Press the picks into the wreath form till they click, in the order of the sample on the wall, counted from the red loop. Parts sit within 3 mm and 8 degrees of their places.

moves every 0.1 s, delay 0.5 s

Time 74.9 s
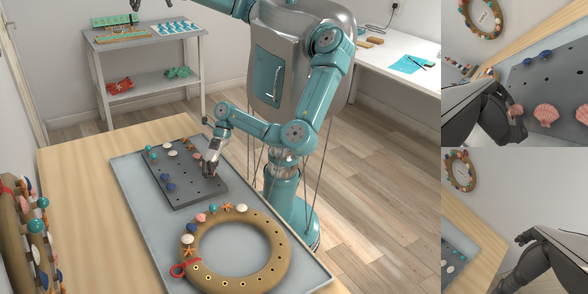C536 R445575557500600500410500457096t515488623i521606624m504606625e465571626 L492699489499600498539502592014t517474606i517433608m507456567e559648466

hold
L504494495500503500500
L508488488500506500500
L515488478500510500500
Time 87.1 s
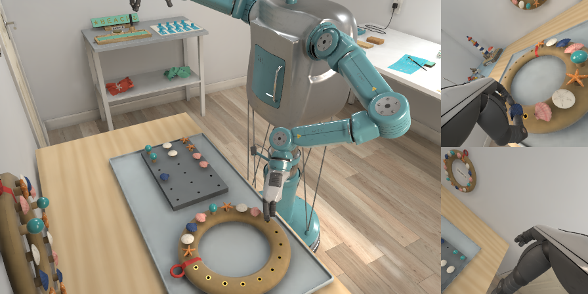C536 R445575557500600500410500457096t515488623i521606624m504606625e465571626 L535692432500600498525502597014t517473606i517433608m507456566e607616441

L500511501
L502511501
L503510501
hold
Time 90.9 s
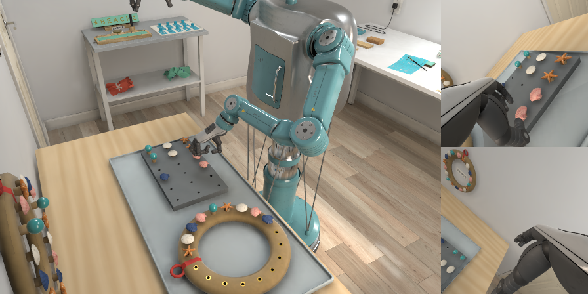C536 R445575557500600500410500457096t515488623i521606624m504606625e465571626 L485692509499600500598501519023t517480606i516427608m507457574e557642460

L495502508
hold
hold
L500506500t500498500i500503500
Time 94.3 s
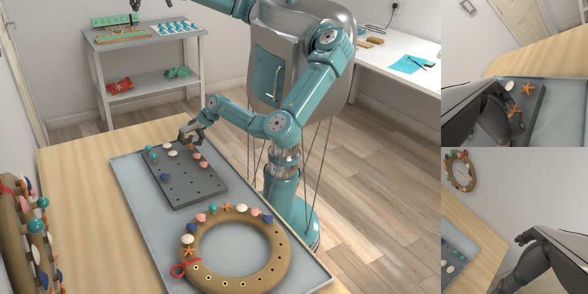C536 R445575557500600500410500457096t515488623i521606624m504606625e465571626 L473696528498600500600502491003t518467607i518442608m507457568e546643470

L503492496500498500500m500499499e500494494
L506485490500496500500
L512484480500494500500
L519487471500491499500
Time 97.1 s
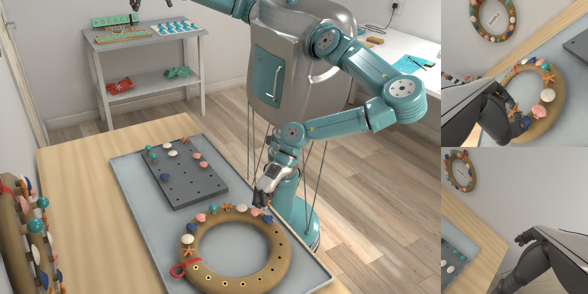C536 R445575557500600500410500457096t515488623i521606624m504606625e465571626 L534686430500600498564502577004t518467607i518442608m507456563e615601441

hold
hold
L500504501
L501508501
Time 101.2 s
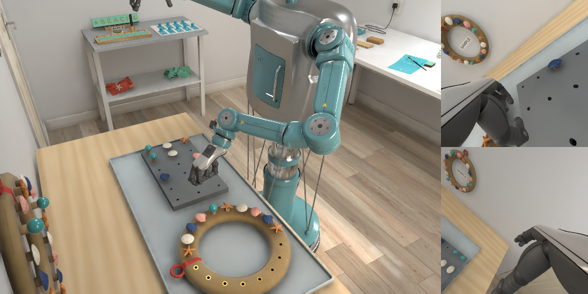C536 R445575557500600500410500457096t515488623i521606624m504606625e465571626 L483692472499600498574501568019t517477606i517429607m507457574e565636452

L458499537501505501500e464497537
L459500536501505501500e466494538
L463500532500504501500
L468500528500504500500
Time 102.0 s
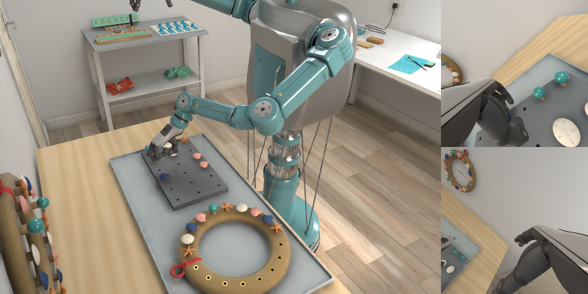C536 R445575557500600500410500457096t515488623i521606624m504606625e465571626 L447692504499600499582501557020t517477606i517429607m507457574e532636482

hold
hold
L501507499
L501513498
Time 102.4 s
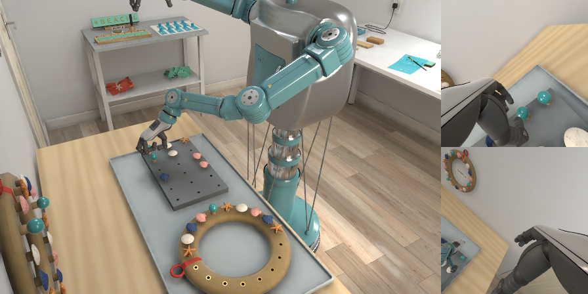C536 R445575557500600500410500457096t515488623i521606624m504606625e465571626 L439692510499600499584501554020t517477606i517429607m507457574e526634492

L500513499
L499510500e498499502
hold
hold
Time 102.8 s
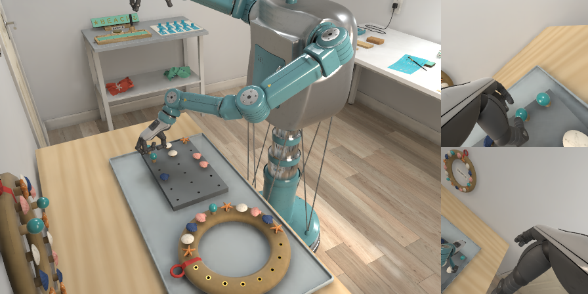C536 R445575557500600500410500457096t515488623i521606624m504606625e465571626 L439694510499600499584502554020t517477606i517429607m507457574e526634492

L501500500
hold
Lt500497500i500502500
Lt501495500i501504500
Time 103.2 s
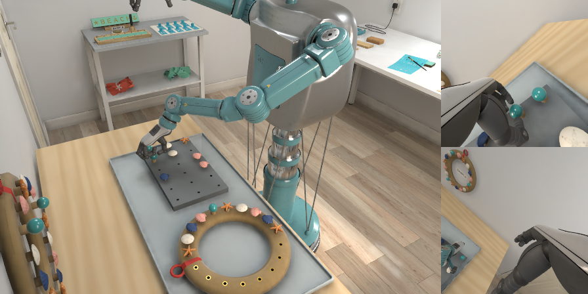C536 R445575557500600500410500457096t515488623i521606624m504606625e465571626 L439698510499600499584502554020t517477606i517429607m507457574e526634493

Li501504500
Li501504501
Li500504501
Lt500499500i500505500
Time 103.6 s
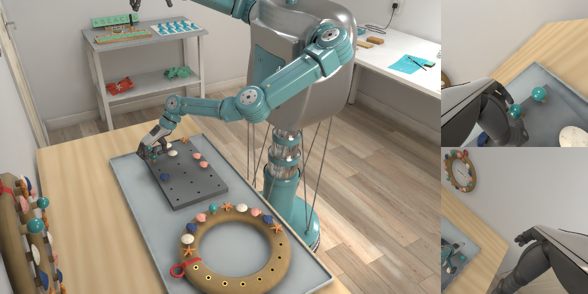C536 R445575557500600500410500457096t515488623i521606624m504606625e465571626 L439698510499600499584502554019t517477606i517429607m507457574e526635493

Lt500502500i500501500
Lt500500499i500502499m500500499
Lt500497498i501503498m500500497
Lt500495498i501505497
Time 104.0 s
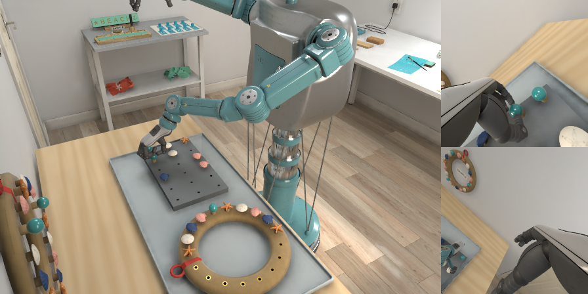C536 R445575557500600500410500457096t515488623i521606624m504606625e465571626 L439698510499600499584502554012t517472606i518434608m507457574e526635493

Lt500496499i501504498m500500497
L500498500t500495499i501507498m500500497
L499496500m500500497e498495497
L499492500m500500497e497492495
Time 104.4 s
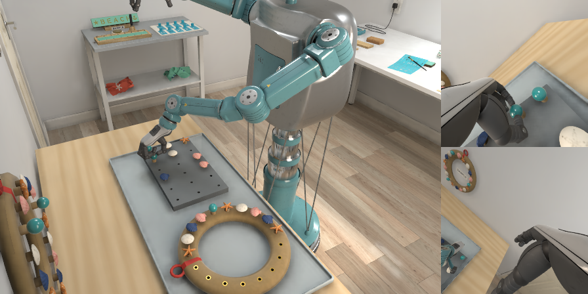C536 R445575557500600500410500457096t515488623i521606624m504606625e465571626 L439698510499600499584502554012t517473606i518436608m507457573e526634493

L500489500e498491493
L500485500t501494497m500500497
L500484500
L500489499t500494497m500500497
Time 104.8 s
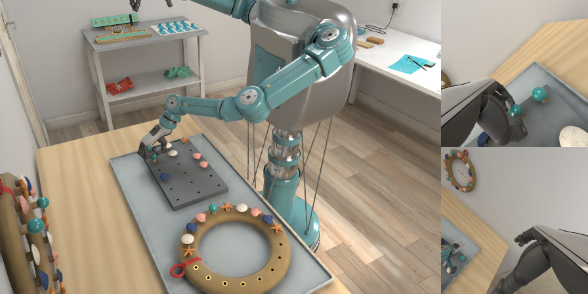C536 R445575557500600500410500457096t515488623i521606624m504606625e465571626 L439697510499600499584502554011t517472607i518436608m507456569e526634492

L500496500
hold
Lm500499498
L501499499
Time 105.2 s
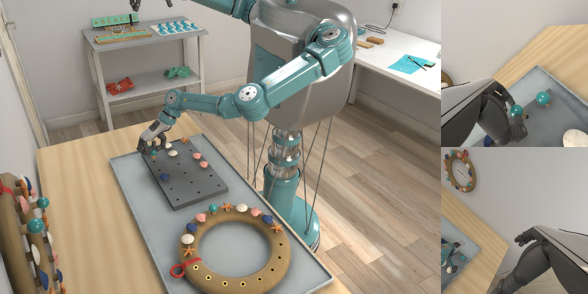C536 R445575557500600500410500457096t515488623i521606624m504606625e465571626 L439691510498600499584502554011t518472607i518436608m507456566e525630490

L504493496
L509486491500499500500
L518484483
L526486475500498500500
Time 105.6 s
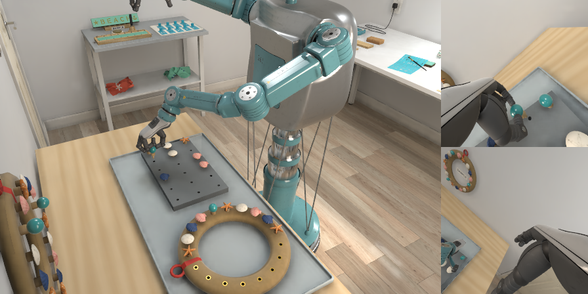C536 R445575557500600500410500457096t515488623i521606624m504606625e465571626 L439690510499600499584502554011t518472607i518436608m507456564e525630489

L533491468e525499459
L538496464500498499500e531499457
L540499462500497499500e535500460
L541500461500497499500e539499463
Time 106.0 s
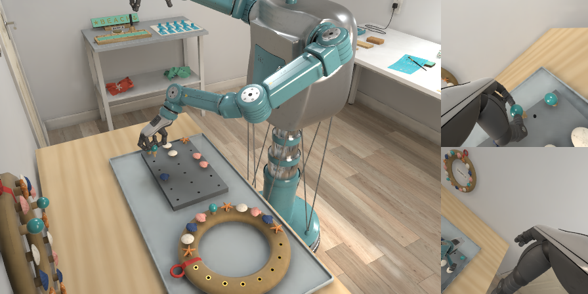C536 R445575557500600500410500457096t515488623i521606624m504606625e465571626 L443685506498600499584502555012t518472607i518436608m507455563e528630482

L540500461500497500500e541497466
L540501461e542495469
L540501461500498499500e543493472
L540500462500497499500e544490475
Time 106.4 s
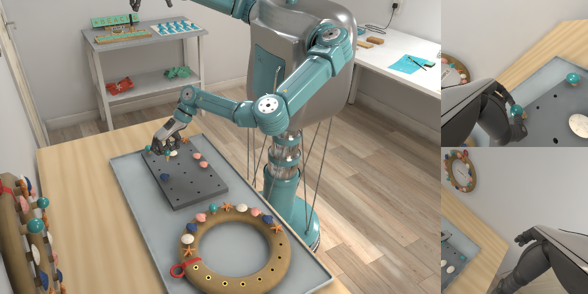C536 R445575557500600500410500457096t515488623i521606624m504606625e465571626 L461683489498600499581502558012t518472607i518436608m507455563e540630464

L541500462500497499500e545488478
L540500461500498500500e546485481
L540500461500498500500
L540500462501497499500
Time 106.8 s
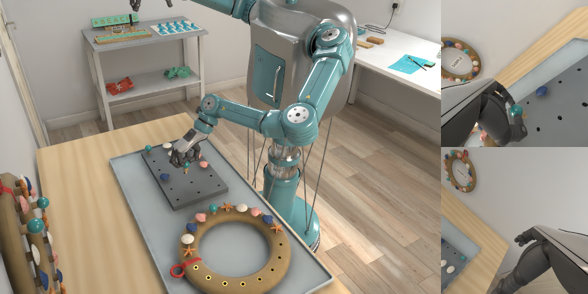C536 R445575557500600500410500457096t515488623i521606624m504606625e465571626 L476683474498600499580502561012t518472607i518436608m507455563e559628450

L540500462501497499500
L540500462500498500500
L540500462500498500500
L540500461500497500500
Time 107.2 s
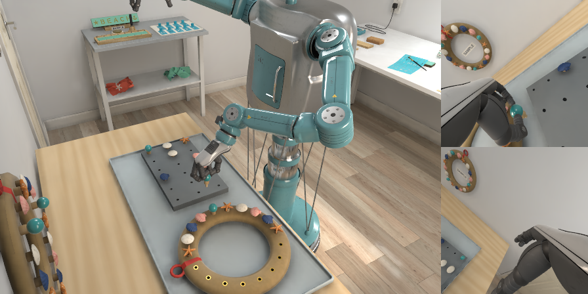C536 R445575557500600500410500457096t515488623i521606624m504606625e465571626 L494683457498600499577502563012t518472607i518436608m507455563e579622441

L540500461500497500500
L541501462500497499500
L540501461
L539502462500498500500
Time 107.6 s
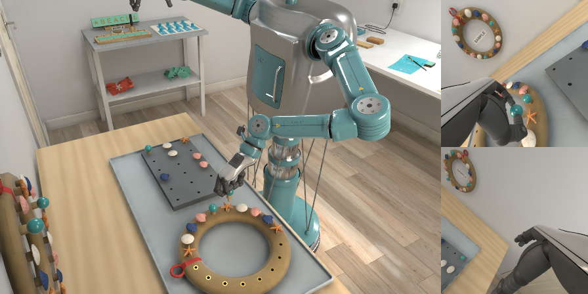C536 R445575557500600500410500457096t515488623i521606624m504606625e465571626 L511683440499600499575502566012t518472607i518436608m507455563e598613439

L535505466500497500500
L530510472
L520514482499499500500
L510515491499499500500
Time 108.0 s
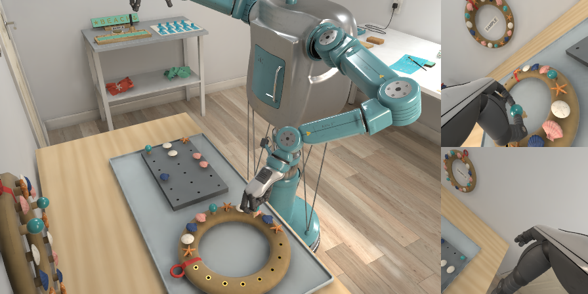C536 R445575557500600500410500457096t515488623i521606624m504606625e465571626 L528683423499600499572501569012t518472607i518436608m507455563e612602441

L503510497
L500503499
hold
L500500500
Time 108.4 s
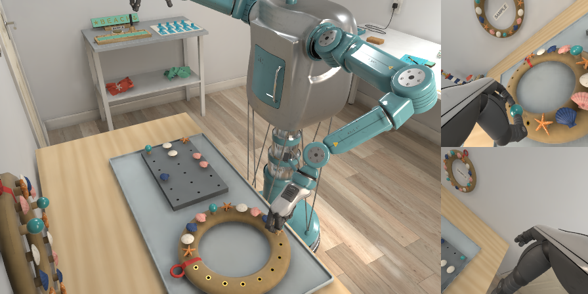C536 R445575557500600500410500457096t515488623i521606624m504606625e465571626 L541687411499600499570502571012t518472607i518436608m507455563e618598442

hold
L499504500
L499508500
L500511500
L500512500
L500508500
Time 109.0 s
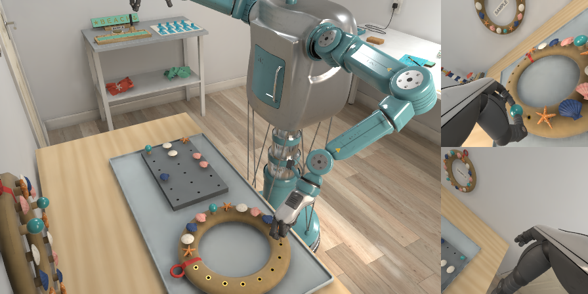C536 R445575557500600500410500457096t515488623i521606624m504606625e465571625 L542689410499600499570502571012t518472607i518436608m507455563e617599442

hold
hold
L501502500t500492496i501508496m500500501
L501506500t501485493i503515492m500500502
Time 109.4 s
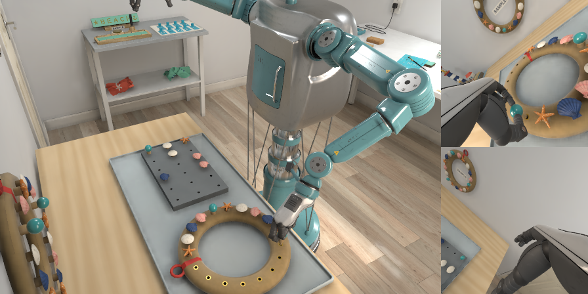C536 R445575557500600500410500457096t515488623i521606624m504606625e465571625 L542693410499600499570502571012t518472607i518436608m507455563e615601441

L501510500t502478488i504521487m500500501
L502511501
L502510502t502477488i503523486m500500499
hold
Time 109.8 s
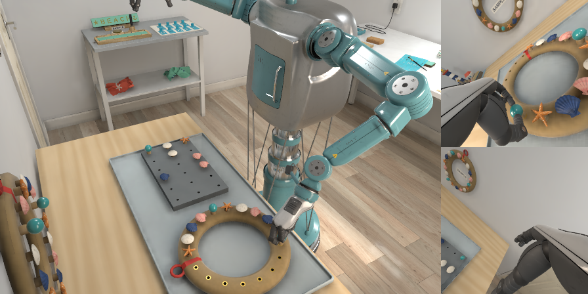C536 R445575557500600500410500457096t515488623i521606624m504606625e465571625 L542694410499600499570502571012t518472607i518436608m507455563e615602441

hold
L501505501t501488495i501513494
L500501500t500500499i500501500
L500500500t500501500i500499500m500500501
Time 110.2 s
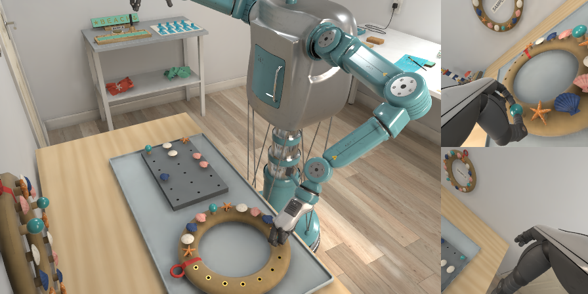C536 R445575558500600500410500457096t515488623i521606624m504606625e465571626 L542696410498600498570503572011t518472606i519435608m507455564e614602441

Lt500502500i500498500
Lt500503500i500497500
L500499500t500503500i500497500
L500497500t499508500i499491499m500501504
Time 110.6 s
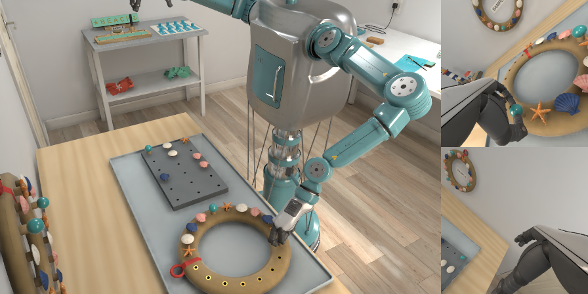C536 R445575557500600500410500457096t515488623i521606624m504606625e465571626 L542696410499600498570502571012t518472607i519435608m507456563e615602441

L499494500i498492499m500500506
L497490503m500501507
L493487508500501500500m500500506
L486490518i499500500
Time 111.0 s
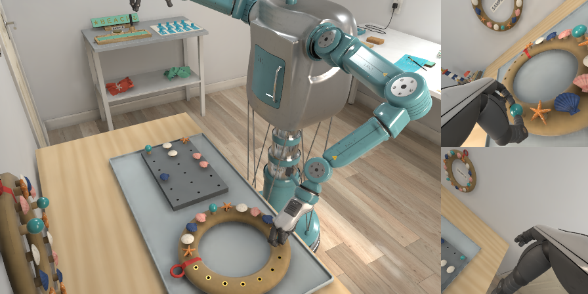C536 R445575557500600500410500457096t515488623i521606624m504606625e465571625 L542696410499600499570502571016t518475606i519432608m507455564e615602441

L478496528500502500500
L471500536m500500501
L468500540500502500500
L466500541500503500500e477516495
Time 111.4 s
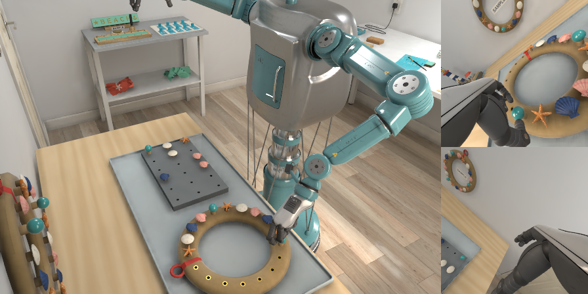C536 R445575557500600500410500457096t515488623i521606624m504606625e465571625 L541692412499600498570502571026t517482606i517425607m507457572e616601442

L466500541501503500500e474518496
L466499541500503500500e472521498
L468501542500502500500e469524500
L466500541500502501500e466523501
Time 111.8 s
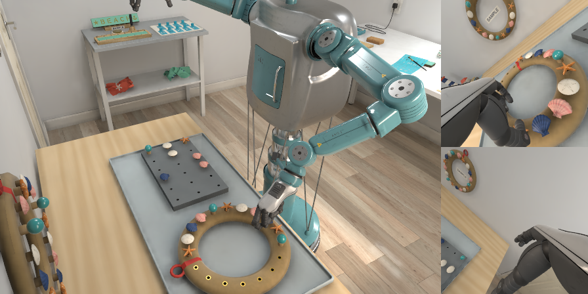C536 R445575557500600500410500457096t515488623i521606624m504606625e465571625 L529691426499600498572502569026t517482606i516425607m507456574e611606440

L466501541501503500500
L466500541500503500500
L467500541500502500500
L467500541500502500500
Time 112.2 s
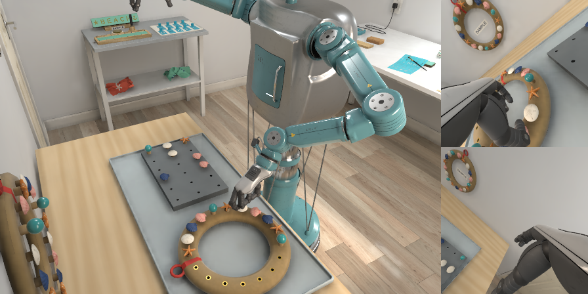C536 R445575557500600500410500457096t515488623i521606624m504606625e465571626 L515691444499600499575502566026t517482606i516425607m507456574e598615439

L467500541500503500500e458518515
L467500542500503500500e457515518
L466500542500502500500e457514521
L467500541500502500500e459513524
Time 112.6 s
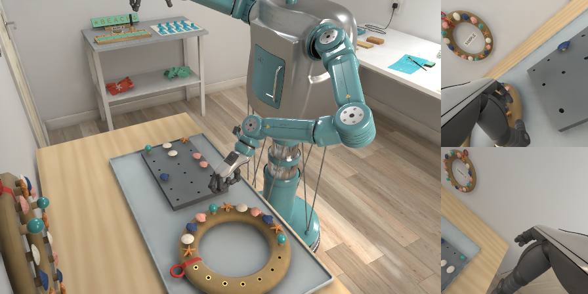C536 R445575557500600500410500457096t515488623i521606624m504606625e465571626 L500691462499600499577502564026t517482606i516425607m507456574e582625442

L467500541500503500500e461511527
L467500541500503501500e462508529
L466500542500502501500
L467500541500502500500
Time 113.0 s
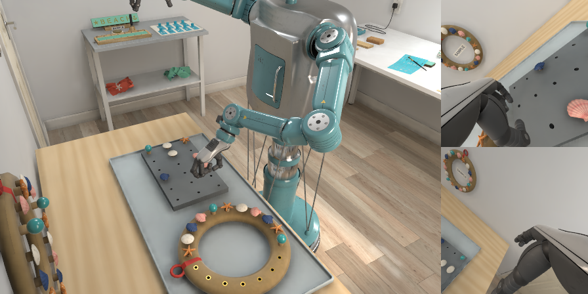C536 R445575557500600500410500457096t515488623i521606624m504606625e465571626 L486691481499600499579501561026t517482606i516425607m507456574e563632450

L468500540500503500500
L470499537
L474500532500502501500e476497530
L481503523500502501500
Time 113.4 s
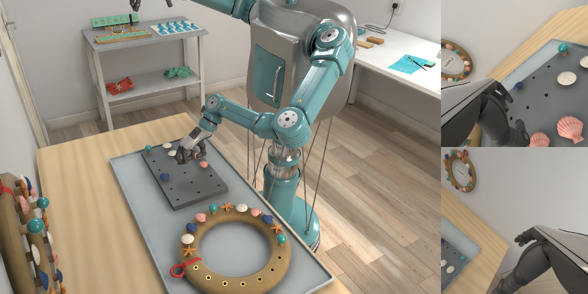C536 R445575557500600501410500457096t515488623i521606624m504606625e465571626 L472691499499600499582502558026t517482606i516425607m507456574e546636463

L488506514
L495505507
hold
hold
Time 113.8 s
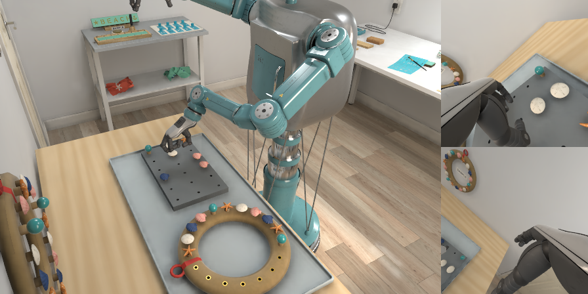C536 R445575557500600500410500457096t515488623i521606624m504606625e465571626 L459691515499600499583502555026t517482606i516425607m507456574e534637479

hold
L500507499
L500513499
L500516500
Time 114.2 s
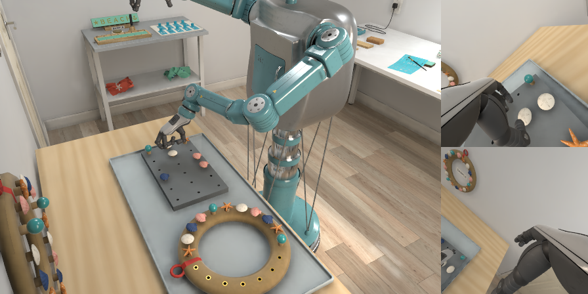C536 R445575557500600500410500457096t515488623i521606624m504606625e465571626 L456692519498600499584502554026t517482606i516425607m507456574e531637483

L500516500
L500513500
L500508500
L500504500
hold
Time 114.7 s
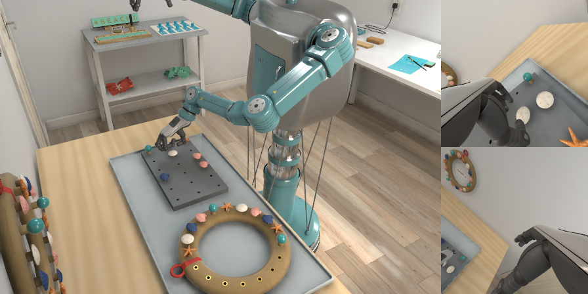C536 R445575557500600500410500457096t515488623i521606624m504606625e465571626 L456696519499600499584502554026t517482606i516425607m507456574e532639484

hold
hold
Lt500494500i501505500
Lt501489500i502511500
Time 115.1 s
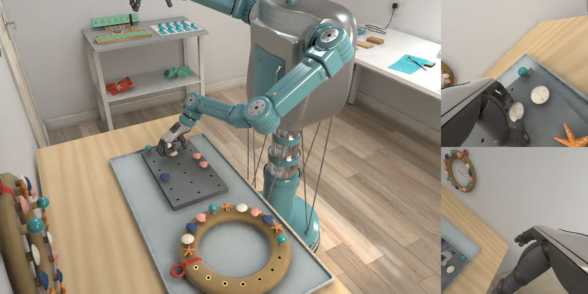C536 R445575557500600500410500457096t515488623i521606624m504606625e465571626 L456701518498600499584502554026t517482606i516425607m507456574e533640486

Lt501489500i502511500
Lt501494500i500502500
Lt499504499
L500502500t499502499i500502498m500500497
hold
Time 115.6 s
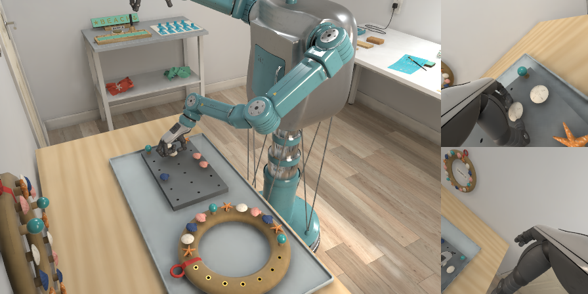C536 R445575557500600500410500457096t515488623i521606624m504606625e465571626 L456701519498600499584502554019t517477607i517430608m507456574e533640486

Lt500498499i500504499m500500497
L500499500t501497499m500500497
L500497500m500500497
L500494500i501504499m500500497
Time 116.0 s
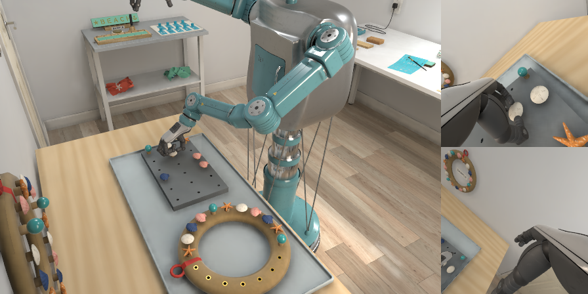C536 R445575557500600500410500457096t515488623i521606624m504606625e465571626 L456701519498600499584502554018t517477606i517432607m507456573e533640486

L500491500m500500497
L500487500m500500497
L500483500e497491494
L500486500
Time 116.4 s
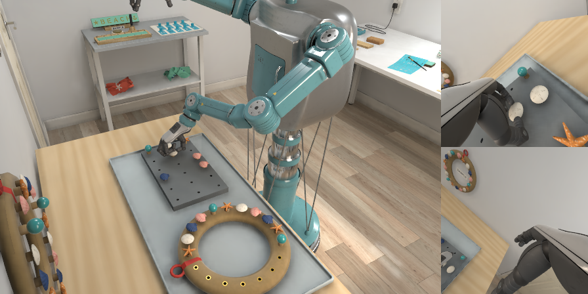C536 R445575557500600500410500457096t515488623i521606624m504606625e465571626 L456701519498600499584502554017t517476606i517432608m507456569e533640485

L500493499
hold
hold
hold
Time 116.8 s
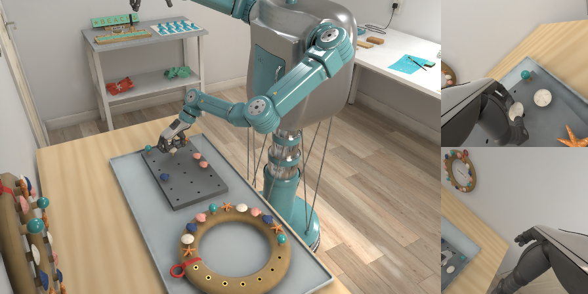C536 R445575557500600500410500457096t515488623i521606624m504606625e465571626 L456695519498600499584502554017t517476606i518432608m507456565e532638484

L503493496500498500500
L507486491500495500500
L513484482500492500500
L519486473500489500500
L525491465500486500500
